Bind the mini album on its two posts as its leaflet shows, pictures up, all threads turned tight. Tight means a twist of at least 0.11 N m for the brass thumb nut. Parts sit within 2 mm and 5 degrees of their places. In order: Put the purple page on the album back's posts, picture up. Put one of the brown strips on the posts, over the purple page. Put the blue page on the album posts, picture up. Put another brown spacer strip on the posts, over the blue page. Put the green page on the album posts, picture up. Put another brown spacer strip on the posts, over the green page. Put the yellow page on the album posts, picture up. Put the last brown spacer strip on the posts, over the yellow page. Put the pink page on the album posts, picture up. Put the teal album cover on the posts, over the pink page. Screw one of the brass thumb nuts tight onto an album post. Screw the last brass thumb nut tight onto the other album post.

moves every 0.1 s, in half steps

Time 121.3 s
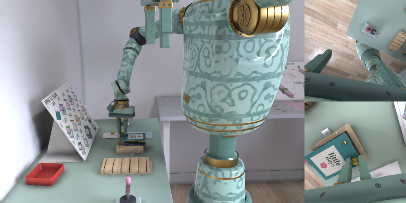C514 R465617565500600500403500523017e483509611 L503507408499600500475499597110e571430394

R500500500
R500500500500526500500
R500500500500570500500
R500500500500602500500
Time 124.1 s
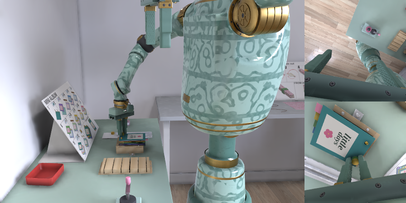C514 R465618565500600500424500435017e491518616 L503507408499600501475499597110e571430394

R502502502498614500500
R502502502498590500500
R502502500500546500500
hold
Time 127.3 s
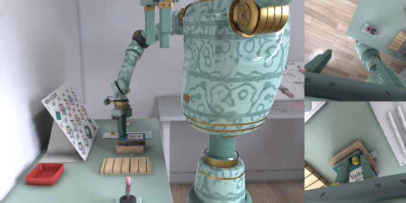C514 R465618565500600500522500597025e486513613 L503507408499600501475499597110e571430394

R502500500500386502500
R500500500500386500500e490490494
R500498500500386500500
R500498500500386500500
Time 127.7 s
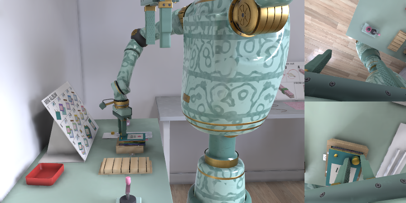C514 R465618565500600500443500582025e485511612 L503507408499600501475499597110e571430394

R502498500500386500500
R500500500500386500500
R500500500500410502500
R500500500500454502500e492492494
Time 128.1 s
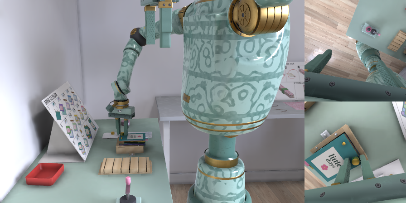C514 R465618565500600500403500525025e484510611 L503507408499600500475499597110e571430394

hold
R500498500
R500498500500502500475
hold
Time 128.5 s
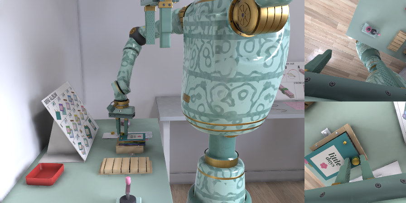C514 R465618565500600500403500524017e483509611 L503507408499600500475499597110e571430394

hold
hold
R502500500500522500500
R502500500500564498500
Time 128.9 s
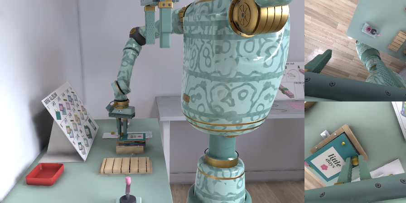C514 R465618565500600500406500535017e483509611 L503507408499600500475499597110e571430394

R500500500500594498500
R500500500500604500500
R500500500500606500500
R502500500498606500500
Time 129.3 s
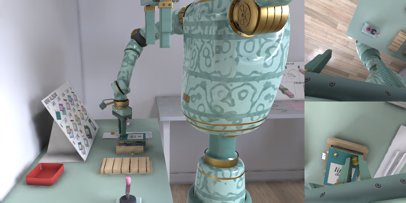C514 R465618565500600500456500590017e485511612 L503507408499600501475499597110e571430394

R502500500498606500500
R502500500498606500500
R500500498498606500500
R500500498500606500500
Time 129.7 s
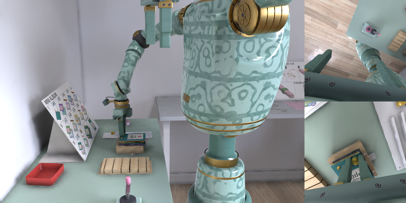C514 R465618566500600500531500595017e487513613 L503507408499600500475499597110e571430394

R500500498500608500500e502504500
R500500498498608500500
R500500498498606500500
R500500500498606500500
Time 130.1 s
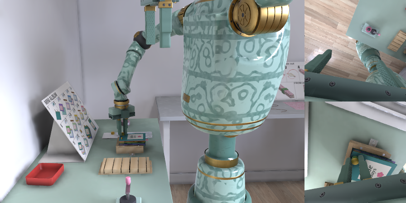C514 R465618565500600500589500546017e488514614 L503507408499600500475499597110e571430394

R500500500500608500500
R500500500500608500500
R500500500500608500500e502504500
R500500500498606500500
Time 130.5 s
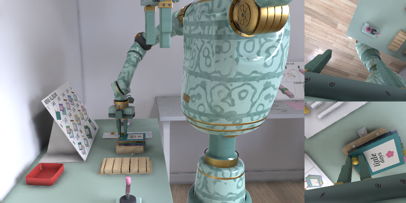C514 R465618565500600500596500471017e489515614 L503507408499600501475499597110e571430394

R500500500498606500500
R502500502500608500500
R502500502500608500500
R502500500498606500500e502502500
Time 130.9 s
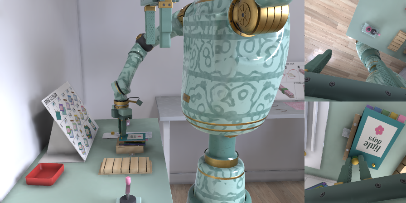C514 R465618565500600500556500417017e490517615 L503507408499600500475499597110e571430394

R500500500498606500500
R500500498500608500500
R502500500500608500500
R502500498498606500500
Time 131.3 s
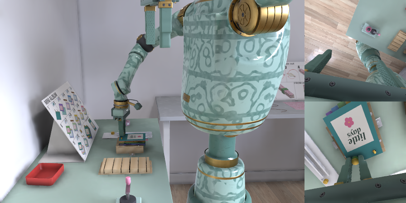C514 R465618565500600500473500404017e491518615 L503507408499600500475499597110e571430394

R500500500498584500500
R500500500500544500500
hold
hold
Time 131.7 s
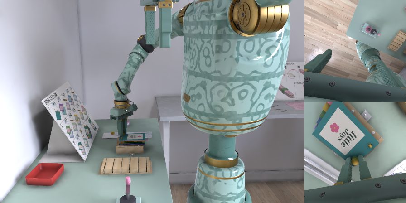C514 R465618565500600501447500415017e492518616 L503507408499600500475499597110e571430394

R500500498498500500513
hold
hold
R500498502
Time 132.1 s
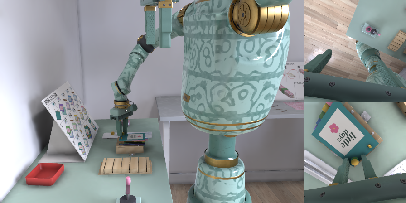C514 R465618565500600500447500415030e492518616 L503507408499600501475499597110e571430394

R500498502500494500500
R500498500502458500500
R500500500502420500500
R500500500500400500500e490490498
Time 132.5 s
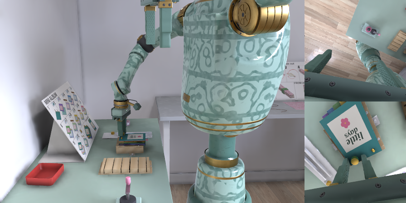C514 R465618565500600500483500401030e491518615 L503507408499600501475499597110e571430394

R502498500500396500500
R500498500500398500500
R500498500502398500500
R502498500502396500500
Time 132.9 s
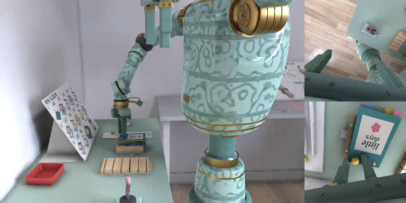C514 R465618565500600500555500417030e490516615 L503507408499600500475499597110e571430395

R502498500500396500500
R500500500500396500500
R500500500500398500500e492490496
R500498500500398500500
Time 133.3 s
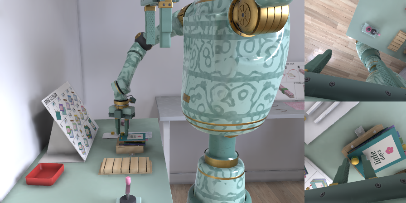C514 R465618565500600500595500468030e489515615 L503507408499600500475499597110e571430394

R500498500502396500500
R502500500502396500500
R500496500500402502500
R500482502500432500500
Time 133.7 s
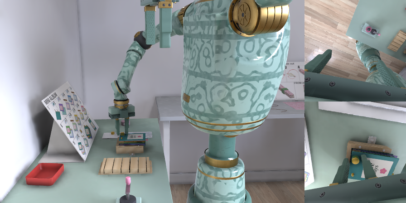C514 R465617565500600500588500547030e488514614 L503507408499600501475499597110e571430394

R498470510500462500500
R491476526500472500500
R487488540500468500500
R485496548500464500500
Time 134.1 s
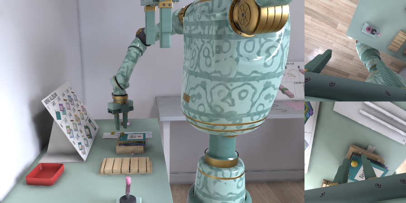C514 R463613571500600500575500566030e490510618 L503507408499600501475499597110e571430394

R481496552500464500500
R481496552500464500500
R483498550500462500500
R483500550500462500500
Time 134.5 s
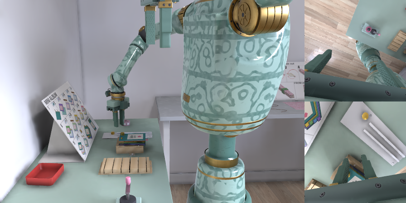C514 R460612581500600500557500582030e493508621 L503507408499600501475499597110e571430394

R483502550500464500500e506488508
R483508548500464502500
R483512546502464502497
R485520546502464500500
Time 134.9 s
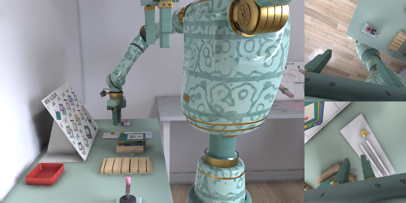C514 R456614591500600500534500594027e495507623 L503507408499600501475499597110e571430394

R483524544500464500500
R483528544500462500500
R483530542500462500500
R487528538500468500500
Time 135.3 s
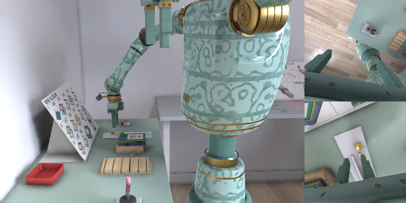C514 R452621601501600500504500600027e494510621 L503507408499600501475499597110e571430394

R489524530500474502500
R494512516500486502500
R498504506
hold
hold
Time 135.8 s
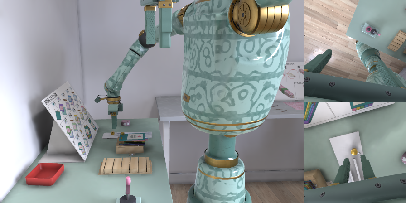C514 R451623604500600500496500600027e494512620 L503507408499600501475499597110e571430394

R496510500
R492522500
R490532498
R490532500
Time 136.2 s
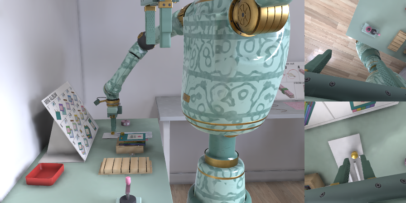C514 R449628604500600500496500600027e492515617 L503507408499600500475499597110e571430394

R492526500
R498518500
hold
hold
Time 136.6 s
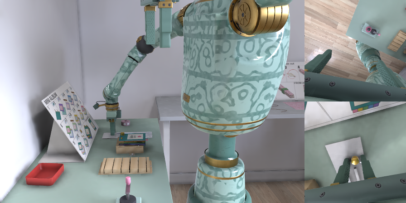C514 R448632604500600500496500600027e491519614 L503507408499600500475499597110e571430394

R500500500
R500500500500498500473
hold
hold
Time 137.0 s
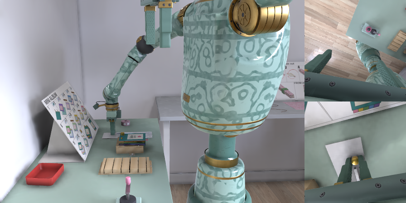C514 R448632604500600500495500600017e491519614 L503507408499600500475499597110e571430394

hold
R500496500
R500478500
R502460498
R508446488500490500500e505456526
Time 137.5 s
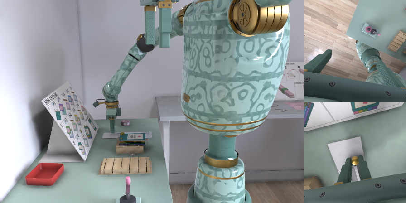C514 R448628604500600500495500600017e492516617 L503507408499600500475499597110e571430394

R513442474502480500500
R517452462500470500500
R521470454500464498500
R523478452500462498500
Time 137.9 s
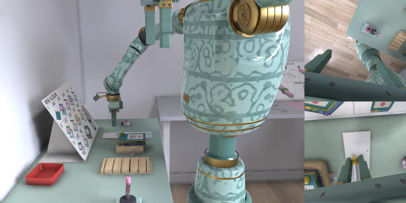C514 R452618597500600500475500597017e493509621 L503507408499600500475499597110e571430394

R521480452500462500500
R521482452500462500500
R521484452500462500500
R521488450500462500500
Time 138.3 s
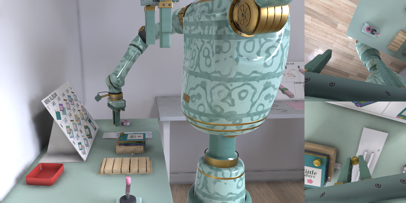C514 R456614587500600501449499586017e493507621 L503507408499600500475499597110e571430394

R521492450500462500500
R521496450500462500500
R519498450498464500500
R519500450500464498500
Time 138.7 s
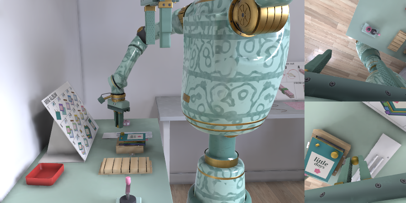C514 R460613576499600500427500569017e491508619 L503507408499600500475499597110e571430394

R521502450500462498500
R519502450500462500500
R519502448500462500500
R519502450500462500500e477506473
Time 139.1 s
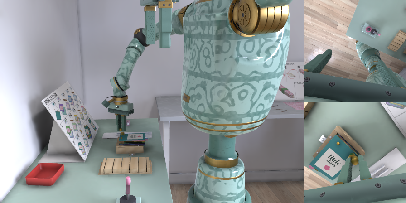C514 R464614566500600500411500546017e487511615 L503507408499600500475499597110e571430394

R519502452500464500500
R513500462500474500500
R509500476500486500500
R504500488
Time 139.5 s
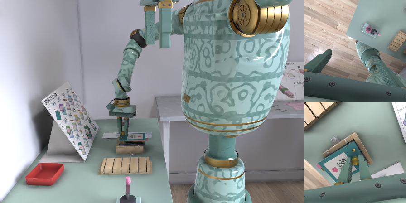C514 R467614558500600500404500527017e484512610 L503507408499600501475499597110e571430394

hold
hold
hold
R496500494
R494502488
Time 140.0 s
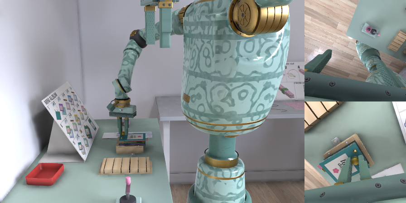C514 R467614557500600500404500527017e483512609 L503507408499600500475499597110e571430394

R492504484
R492504486
R494506490
R498508496
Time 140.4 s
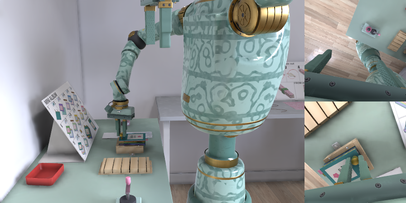C514 R465615554500600500404500527017e481514607 L503507408499600501475499597110e571430394

R500510500
R500510500
R502508500
R502506500
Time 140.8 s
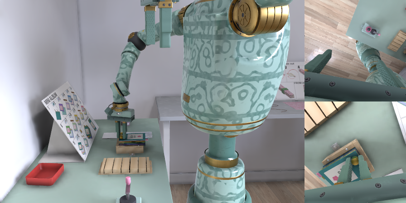C514 R465617554500600500404500527017e481515606 L503507408499600500475499597110e571430394

hold
R500502500500506500500
R500502500498544500500
R500502500498586500500
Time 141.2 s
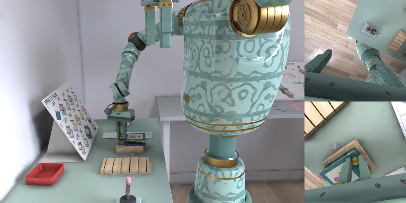C514 R465618554500600500408500539017e482515606 L503507408499600500475499597110e571430394

R500502500500606500500
R500502500500610500500
R500502500500612500500
R500502500500612500500
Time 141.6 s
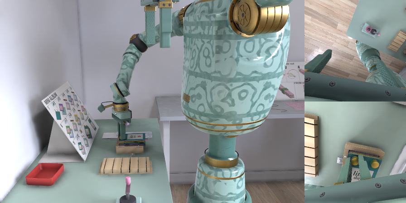C514 R466618553500600500462500593017e483517607 L503507408499600501475499597110e571430394

R500502500500612500500
R500502500498612500500
R500502500498612500500e504504502
R500502500500612500500
